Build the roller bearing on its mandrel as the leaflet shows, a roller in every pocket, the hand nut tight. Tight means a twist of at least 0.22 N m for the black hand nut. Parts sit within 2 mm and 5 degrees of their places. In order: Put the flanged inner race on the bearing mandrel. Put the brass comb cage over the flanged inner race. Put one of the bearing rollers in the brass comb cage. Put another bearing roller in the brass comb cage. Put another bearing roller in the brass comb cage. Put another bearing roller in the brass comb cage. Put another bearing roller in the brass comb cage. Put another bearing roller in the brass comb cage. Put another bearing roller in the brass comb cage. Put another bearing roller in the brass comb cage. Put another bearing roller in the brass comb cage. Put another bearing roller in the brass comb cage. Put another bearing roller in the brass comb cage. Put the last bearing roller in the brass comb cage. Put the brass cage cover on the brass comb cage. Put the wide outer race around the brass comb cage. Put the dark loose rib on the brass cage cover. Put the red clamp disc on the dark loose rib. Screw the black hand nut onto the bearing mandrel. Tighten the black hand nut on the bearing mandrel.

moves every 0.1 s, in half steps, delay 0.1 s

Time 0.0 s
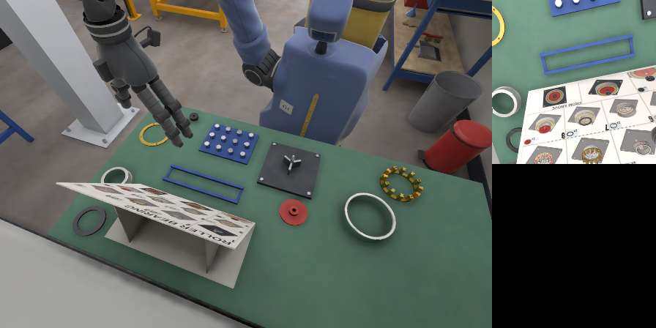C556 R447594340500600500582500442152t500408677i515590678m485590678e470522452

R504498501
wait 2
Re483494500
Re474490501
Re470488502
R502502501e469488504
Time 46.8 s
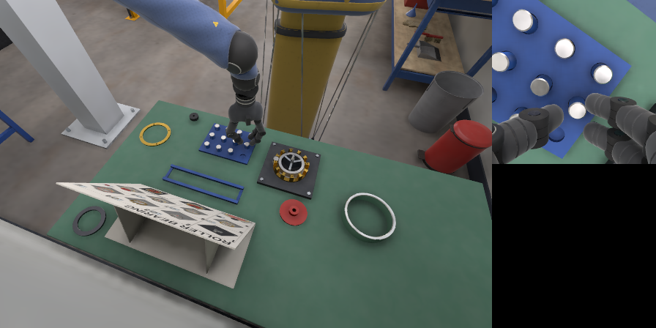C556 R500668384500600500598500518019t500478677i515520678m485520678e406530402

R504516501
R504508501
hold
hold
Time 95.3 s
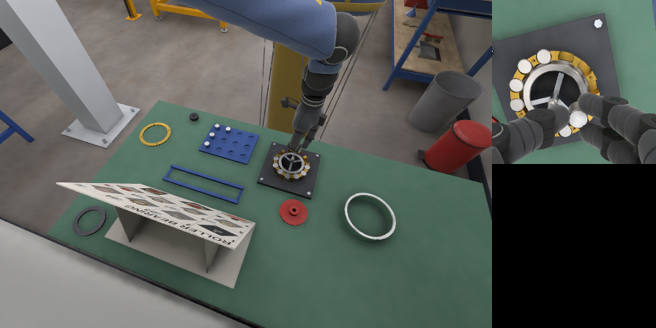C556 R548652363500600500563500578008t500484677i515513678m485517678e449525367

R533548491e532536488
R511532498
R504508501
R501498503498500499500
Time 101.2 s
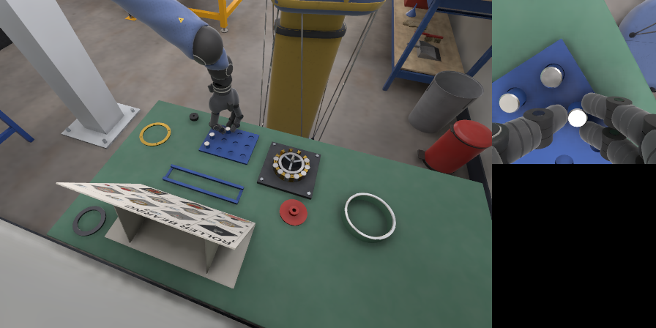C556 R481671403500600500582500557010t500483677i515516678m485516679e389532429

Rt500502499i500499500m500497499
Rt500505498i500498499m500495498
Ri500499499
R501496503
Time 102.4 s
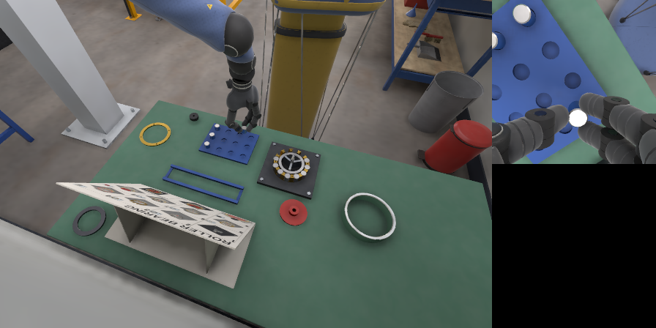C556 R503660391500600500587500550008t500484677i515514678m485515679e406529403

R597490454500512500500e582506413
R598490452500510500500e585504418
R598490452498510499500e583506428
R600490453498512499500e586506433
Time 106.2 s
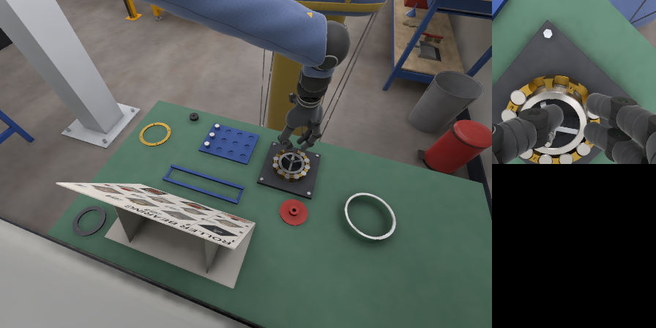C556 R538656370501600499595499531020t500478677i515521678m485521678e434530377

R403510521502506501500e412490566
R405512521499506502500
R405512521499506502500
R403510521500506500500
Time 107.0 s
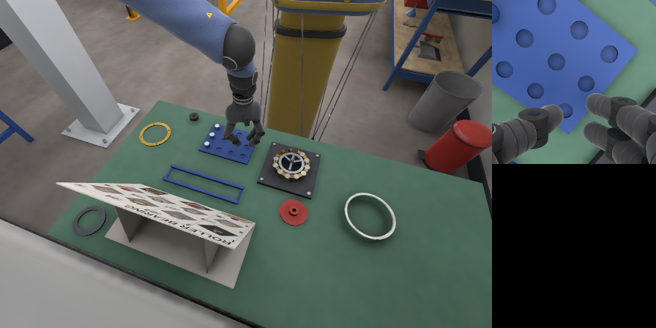C556 R492662379500600499598500522020t500478677i515521678m485521678e398528413

R403512521500506500500e443490594
R403512521501506503500e447488589
R413510518499506502500e458492583
R427508514
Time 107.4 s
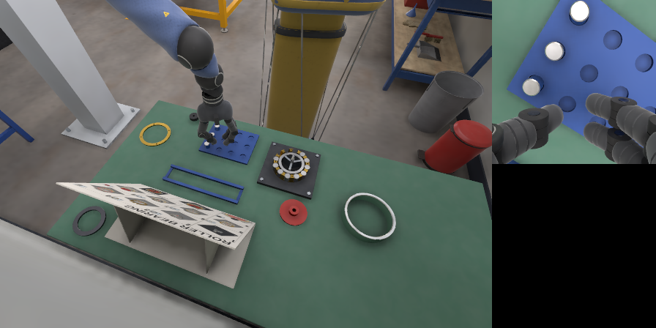C556 R470665383500600500599500517020t500478677i515521678m485521678e387525432

R452504510500502500500
R481500506
hold
hold
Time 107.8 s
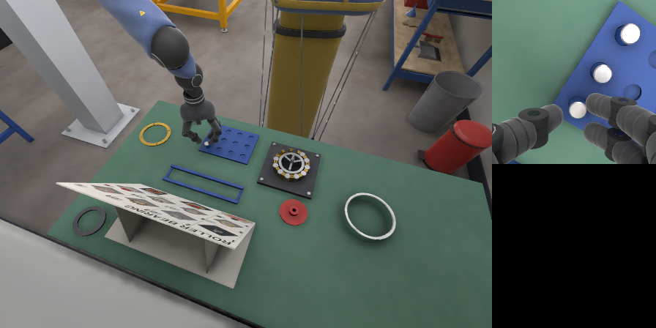C556 R461666385500600500599500516020t500478677i515521678m485521678e384525438

hold
R503508503
R503520503
R503522503
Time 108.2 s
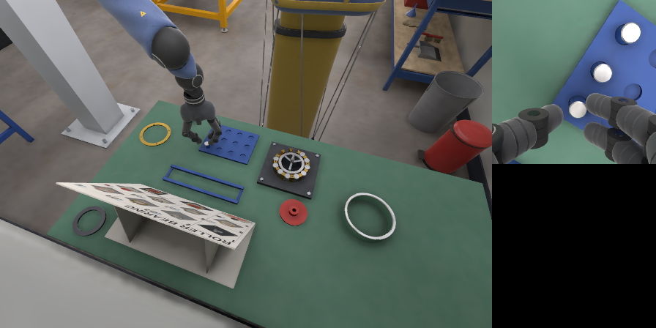C556 R461668385500600500599500516020t500478677i515521678m485521678e384526438

R503516503
R502508501
hold
hold
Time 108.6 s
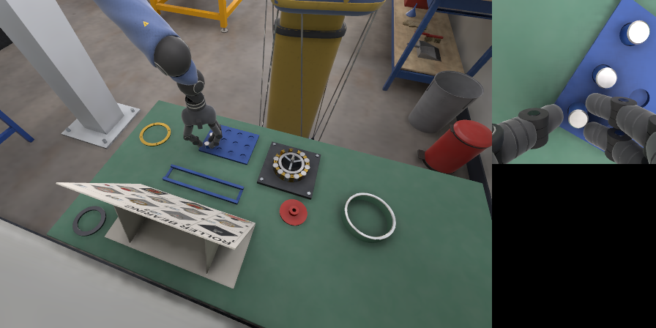C556 R461671385500600500599500516020t500478677i515521678m485521678e385528437

hold
Rt500506500i500495500m500495500
hold
Rt500506500i500495500m500495500
Rt500506500i500495500m500495500
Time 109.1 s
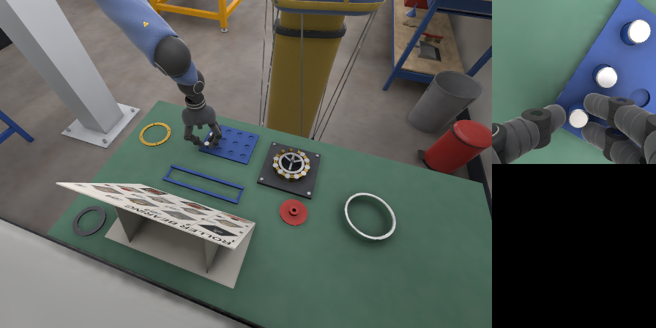C556 R461671385500600500599500516012t500483677i515517678m485517678e385528437

Rt500501500i500495500m500499500
Rt500502499i500499500m500498500
Rt500505497i500498498m500496498
Ri500499499
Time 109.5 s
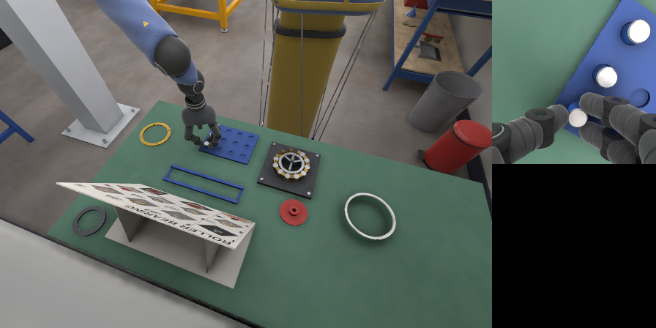C556 R461671385500600500599500516009t500484677i515515679m485516679e385528437

R504492501i500498499
R504480501t500504499m500497499
R522470499499498502500i500497499
R551466495499494502500e516490461
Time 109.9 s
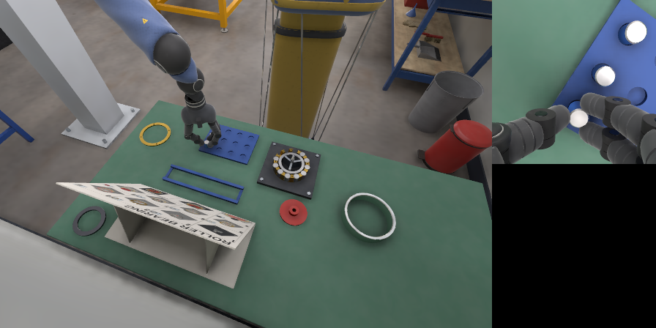C556 R463668385500600500599500516008t500485677i515515678m485516678e385527436

R578466490500490500500e531494437
R595472485502486501500e539500421
R601478485502484501500e548506413
R603482486500486500500e555506413
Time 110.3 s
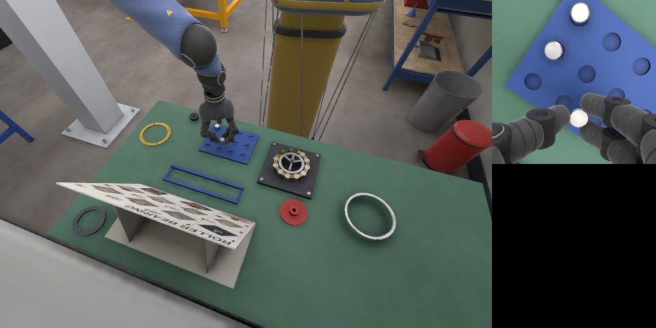C556 R482662381500600500597500526008t500485677i515515678m485516678e394526419

R600484487500486500500e561506413
R600484487500484500500e564508417
R602484488500484500500e570506417
R603484486500486500500
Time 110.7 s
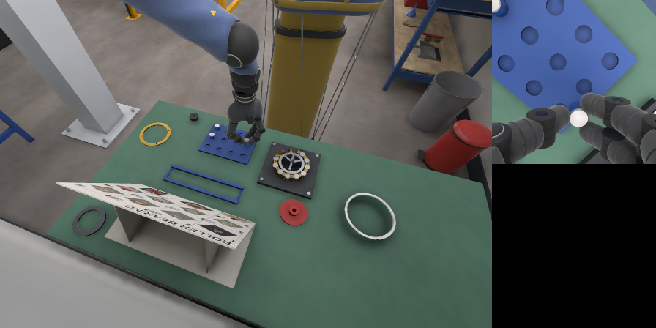C556 R505659378499600500593501537008t500485677i515515678m485516678e410527398

R603484484500486500500
R603482486500484500500
R602486488500484500500m500496499e587502429
R603490486500486500500e590500433
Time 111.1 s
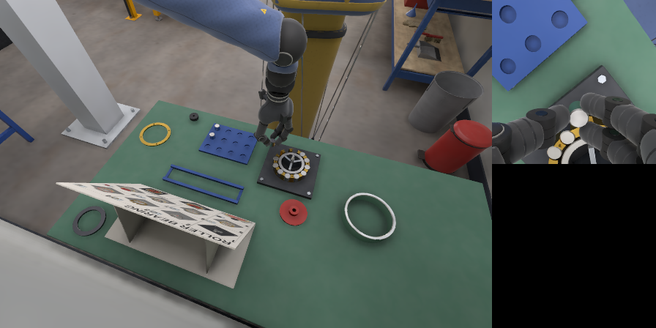C556 R528656374499600500588501548008t500485677i515515678m485516678e429528380

R589500488500488500500
R569516491500490500500
R542520496
R517508500498498499500
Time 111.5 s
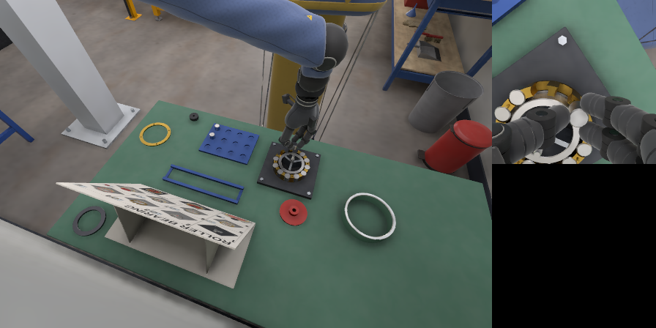C556 R543659372499600500584501554008t500485677i515515678m485516679e445532371

R503500503
hold
hold
R502500501501500496500
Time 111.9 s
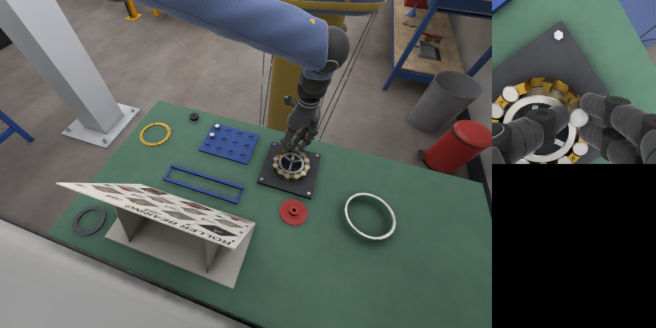C556 R543659372499600499584501554008t500485677i515515678m485516679e445532371

R502502501502500494500
R500506500502500494500
R500510500
R502512501
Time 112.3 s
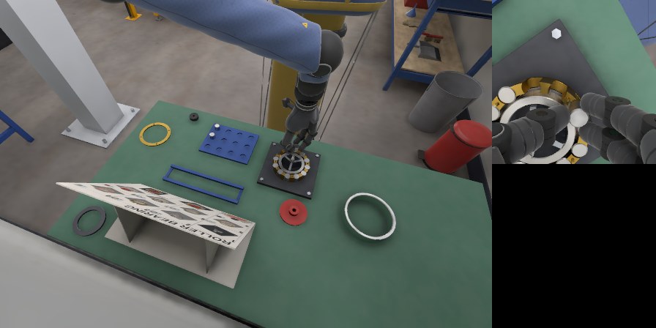C556 R543661372503600501584497554008t500485677i515515678m485516679e441534373

R502510501
hold
R501500503
hold
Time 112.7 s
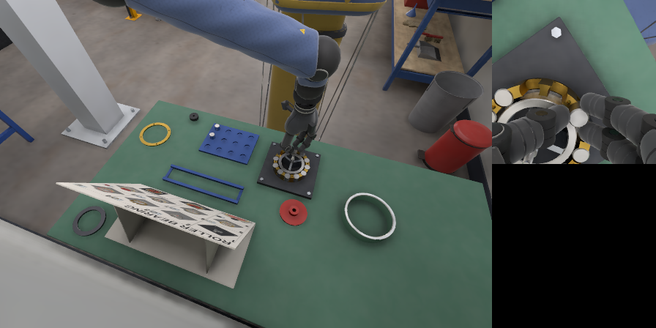C556 R543663372503600501584497554008t500485677i515515678m485516679e441535373

hold
Rt500503499m500497499
Rt500501500i500499500m500499500
Rt500499500i500501500m500501500
Rt500498500i500502500m500502500
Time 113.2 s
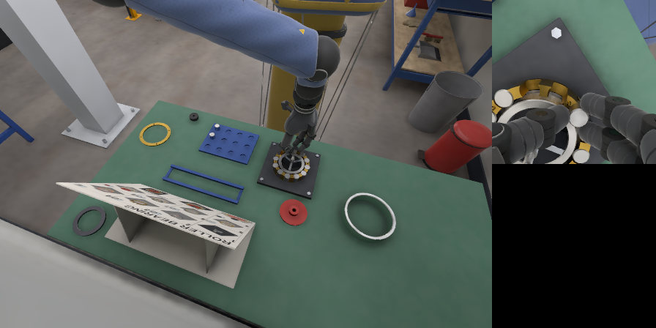C556 R543663372503600501584497554009t500484677i515516678m485517679e441536373

Rt500496500i500504500m500504500
Rt500495500i500505500m500505500
Rt500495500i500504500m500503500
Ri500502500
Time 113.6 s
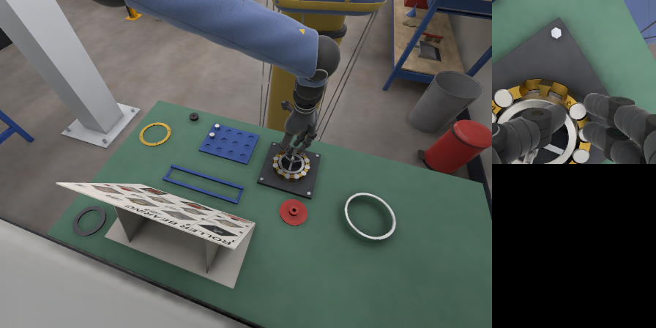C556 R543663372503600501584497554019t500479677i515520678m485521679e441536373

Rt500499499
Rm500499499
R501494503
R489476507500502500500
R470458513500504500500
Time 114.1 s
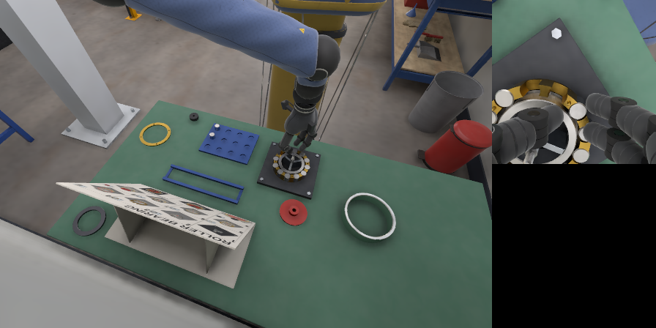C556 R542661372503600501584497554020t500478676i515521678m485520678e440534374

R441462521500508500500e438466537
R415480529499512502500
R405498534501512503500
R403508533502512501500
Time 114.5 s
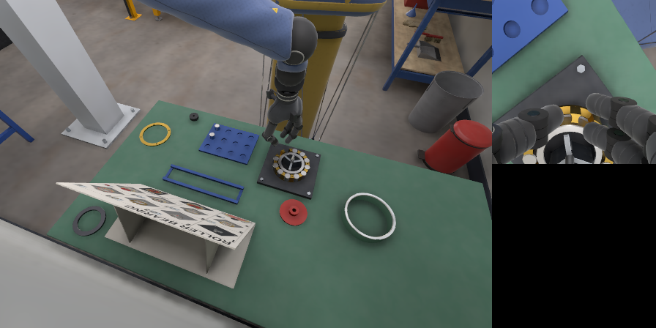C556 R524657378502600500588498547020t500478676i515521678m485520678e423529385

R406514532500512500500e412500585
R406514532499512502500e418494585
R406512532501514503500e421492589
R405512534501514503500
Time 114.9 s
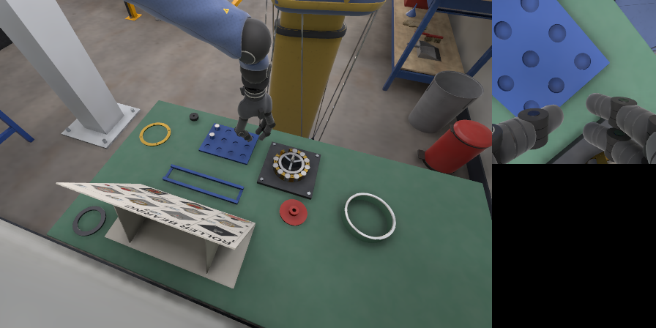C556 R502660384502600501592498538020t500478676i515521678m485520678e405528404

R405514534499512502500
R403514533499512502500
R403514533499514502500e439490605
R408512531499514502500
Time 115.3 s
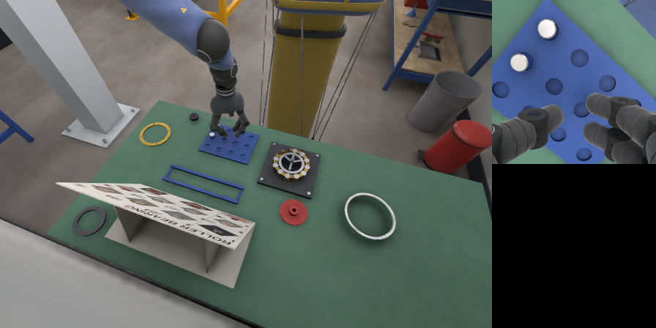C556 R479664392501600500596499529020t500478676i515521678m485520678e390527427

R423510525499510502500
R439508523499508502500
R466502511
R490498503
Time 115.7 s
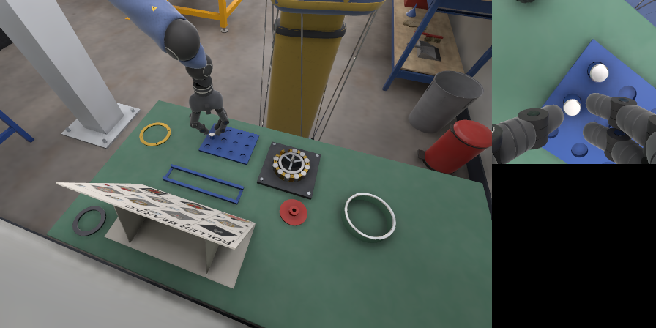C556 R465666396500600500597500523020t500478676i515521678m485520678e383526442

hold
R504498501
R503500503
R503508503
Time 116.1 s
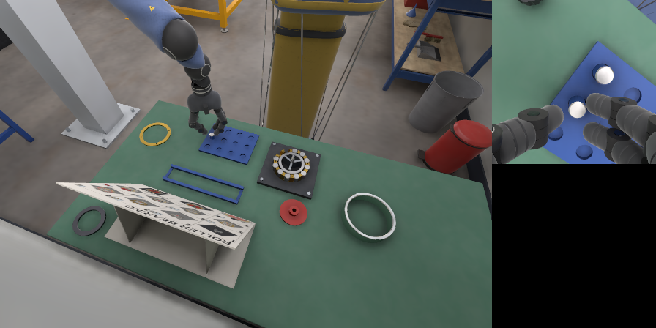C556 R465666396500600500597500523020t500478676i515521678m485520678e383527442

R501516503
R502520501
R504518501
R504510501
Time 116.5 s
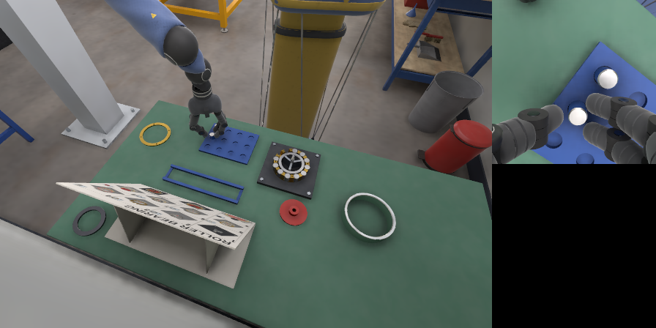C556 R465671396500600500597500523020t500478676i515521678m485520678e383529441

R502500501e499496502
hold
hold
Rt500503500i500495499m500496500
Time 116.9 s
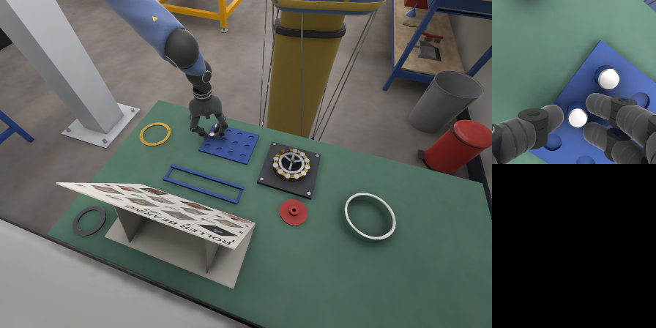C556 R465671396500600500597500523020t500478676i515521678m485520678e384528440

Rt500504500i500494499
Rt500504500m500496500
Rt500504500i500495500m500495500
Rt500504500i500496500m500495500
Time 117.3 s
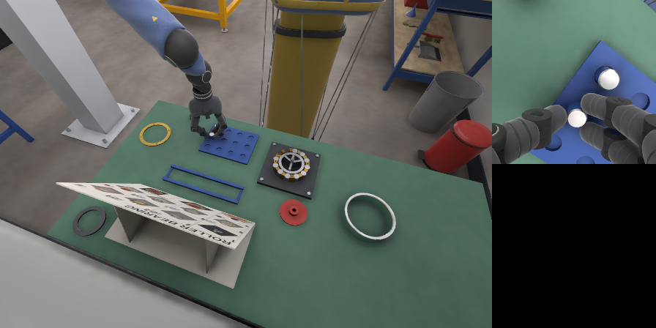C556 R465671396500600500597500523010t500482677i515515678m485516678e384528440

Rt500499500i500496500m500501500
Rt500502499i500500499m500498499
Rt500503498i500499499m500497498
Rt500504499i500500499m500497499
R504486501i500499500
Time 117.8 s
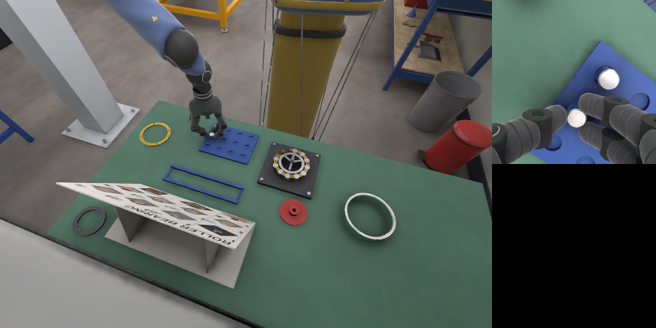C556 R465671396500600500597500523010t500483676i515514678m485516678e384528440

R509474499
R535468491499502502500
R566466481
R586472474502502501500e543500411
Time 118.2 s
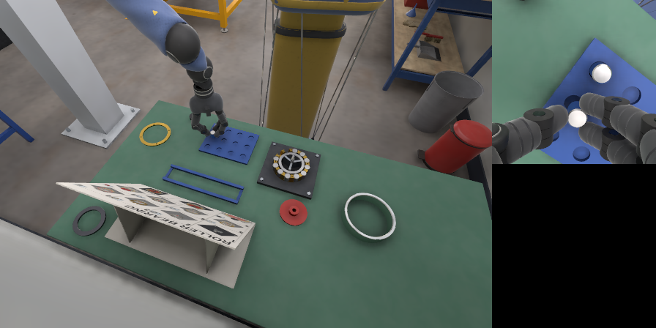C556 R470666394500600499598501522010t500483677i515514678m485516678e386528434

R596480471502504501500e553504400
R601482468i500498499m500497499e557508401
R599484472500502500500e564510406
R599486472500502500500e569510408
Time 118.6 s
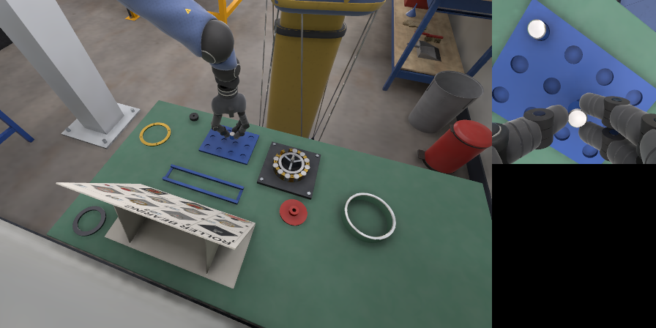C556 R492662387499600500598501520009t500483677i515514678m485516678e400529410

R599486472500502500500e572508411
R602486471500504500500e577510415
R601486468e580508420
R601488468500502500500e582506425
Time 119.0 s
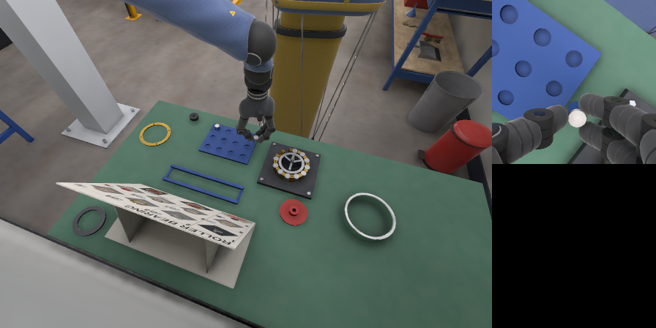C556 R514660380499600500598501517009t500483677i515514678m485516678e419531389

R597490471500502500500e581508434
R583496475e571514449
R564504483498502499500e553514466
R533504491
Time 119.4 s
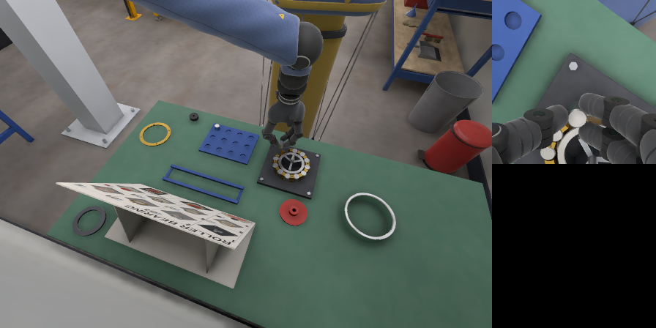C556 R534659374499600500599501516009t500483677i515514678m485516678e436533376

hold
R501496503
hold
R504500501
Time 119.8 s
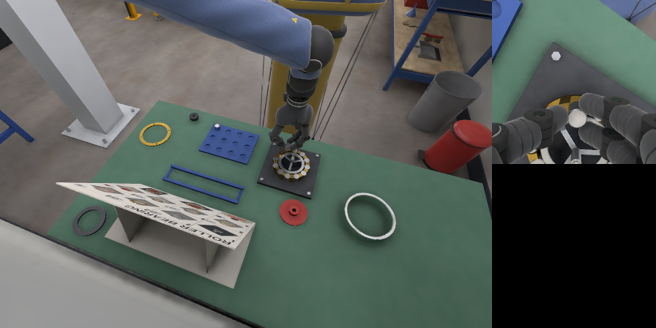C556 R536659373499600499599501516009t500483677i515514678m485516678e437533376

R504506499
R504512501
R504514501
R502514501
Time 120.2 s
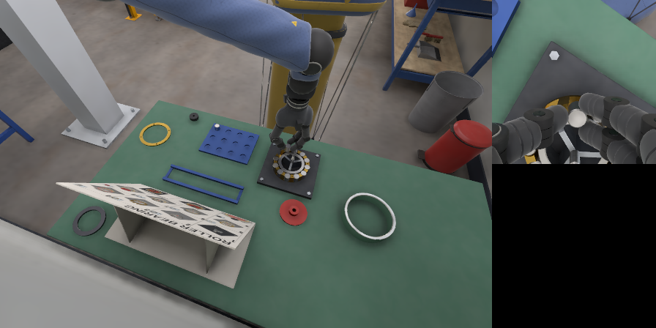C556 R536662373499600499599501516009t500483677i515514678m485516678e437535376

hold
hold
Ri500499500
R503498503
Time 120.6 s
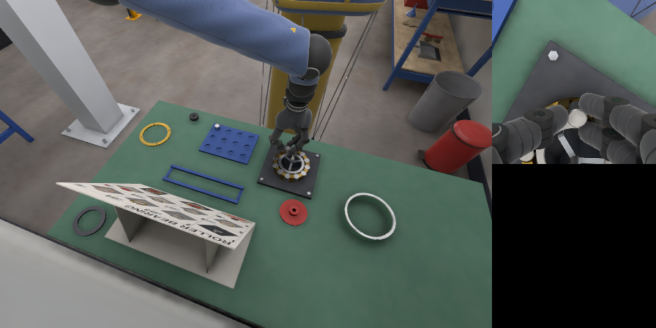C556 R536663373500600499599501516009t500483677i515514678m485516678e437536376

Rt500502499m500498499
Rt500501500i500499500m500499500
Rt500499500i500501500m500501500
Rt500498500i500502500m500502500
